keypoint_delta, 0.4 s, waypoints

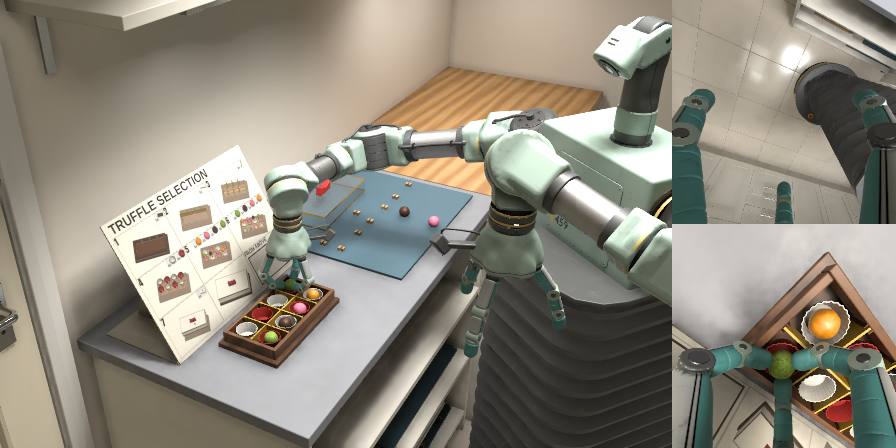R -99 901 1293, 0 100 -1, -24 0 -97, 22, tips 0 -21 132, 15 8 132, -16 8 132. L 227 627 826, 0 100 0, -40 0 92, 142, tips 0 82 147, 71 -41 147, -71 -41 147. Base. Camera 1786, 0 50 87, 100 0 0

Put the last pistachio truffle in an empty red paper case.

R501501500500501505498501496t500498500i502501500m498501500 L500500500500500501500500501 B500500500
